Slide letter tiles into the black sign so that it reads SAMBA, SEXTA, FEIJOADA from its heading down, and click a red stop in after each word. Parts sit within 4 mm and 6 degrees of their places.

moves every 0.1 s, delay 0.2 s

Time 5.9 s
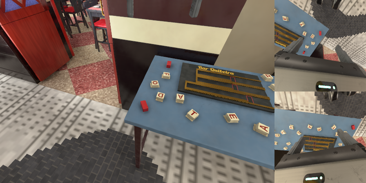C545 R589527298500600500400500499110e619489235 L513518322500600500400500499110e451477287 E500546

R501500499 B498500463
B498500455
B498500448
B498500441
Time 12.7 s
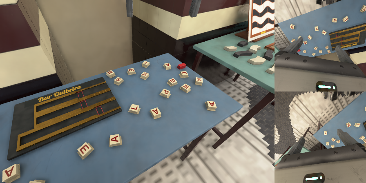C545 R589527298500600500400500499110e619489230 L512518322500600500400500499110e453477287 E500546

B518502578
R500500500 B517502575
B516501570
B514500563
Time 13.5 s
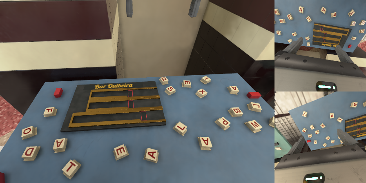C545 R589527299500600500400500499110e619488232 L512518322500600500400500499110e452477287 E500546

B503500515
R502500498 L502500499
hold
hold
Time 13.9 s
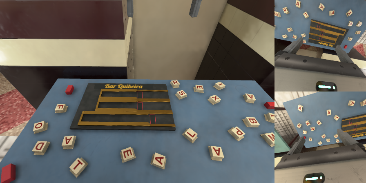C545 R589527298500600500400500499110e619489234 L512518322500600500400500500110e451477287 E500546

hold
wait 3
R501500500500501500500
R505501501501504500500
R510502503501510501500
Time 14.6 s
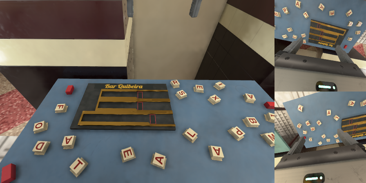C545 R589527298500600500400500499110e619489235 L512518322500600500400500499110e451477287 E500546

R516503504502516502500
R522505505503521502500e505509492
R527508505503525503500e506511490
R532511505503530503500
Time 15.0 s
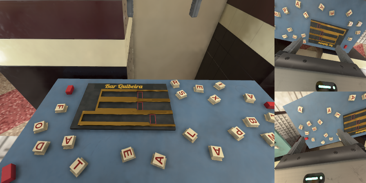C545 R593528299499600502401498513110e621491233 L512518322500600500400500499110e451477287 E500546

R535514505502534504500
R538518504502537505500
R540522503501539505500e508520492
R540527503500541505500e509524495
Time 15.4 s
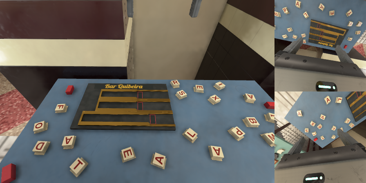C545 R606533301495600507416492554110e623497229 L512518322500600500400500499110e451477287 E500546

R539531502499542505500e508524497
R537535501497541504500e507523498
R534537501496540504500e507524501
R530538502496538503500e506523503
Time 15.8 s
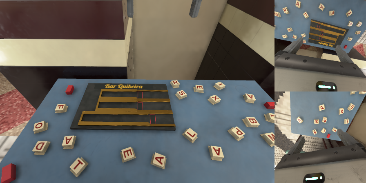C545 R623544303493599511462487592110e627507227 L512518322500600500400500499110e451477287 E500546

R527538502495536502500e505522505
R523537501495534501500e504520506
R519535502495531500500e503517507
R516532502495527499500e503516510
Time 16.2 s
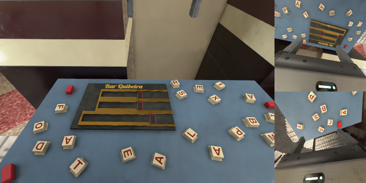C545 R637560303493599509519493598110e630517228 L512518322500600500400500499110e451477287 E500546

R513528502495523498500e502514509
R511524502496520498500e502512508
R508519501497517498500
R506514501498513498500
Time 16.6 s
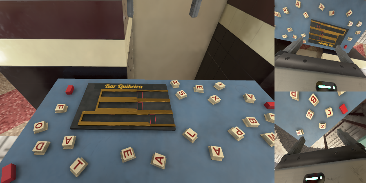C545 R644574304496600504557499582110e631524232 L512518322500600500400500499110e451477287 E500546

R505510501498508498500
R503505501499504499500
R501502500500502499500
hold
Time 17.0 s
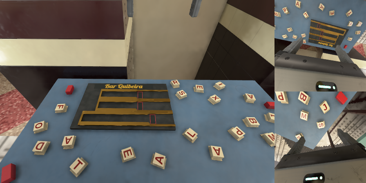C545 R647581305499600500572500569110e631526234 L512518322500600500400500499110e451477287 E500546

hold
hold
R500526500500499500460 L490512497500506500460
R499549500500499500460 L478525493500513500460
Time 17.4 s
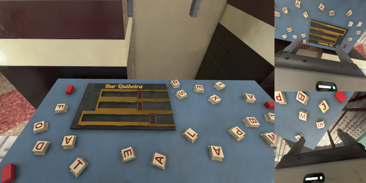C545 R647581305500600500573500568110e631526234 L512518322500600500400500499110e451477287 E500546

R499548500500500500460 L463541490500521500460
R500532500500500500478 L453553487500527500477e441516506
R500518500 L445562484500531500500e437523503
R499509500 L442565482499534500500e437530500
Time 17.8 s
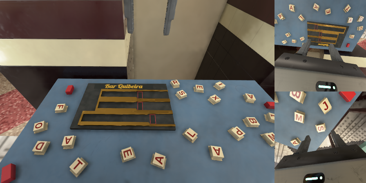C545 R647596305500600500573500569061e631527236 L504528320500600500402500517062e438479289 E500546

L440567481499535500500e439536496
R500500500 L440567481500535501500e443539490
L441567481500534501500e446541484
L442566482500534500500e450542477
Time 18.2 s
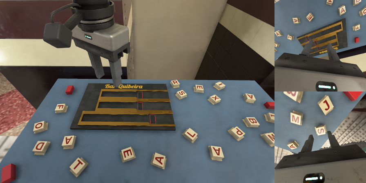C545 R647602305500600500573500569048e631528237 L479556313501600500421500562048e411492289 E500546

L444563483500533500500
L448559484500531501500
L458547487500525501500e471535471
L469535490500519501500e480527476
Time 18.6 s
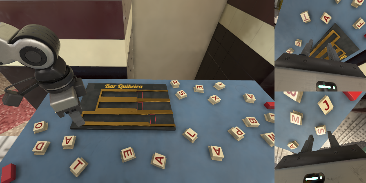C545 R647601305500600500573500569048e631528237 L455585305501600500461500592048e389510279 E500546

L481521494500511501500
L491510498500505500500
L497503500500502500500
hold
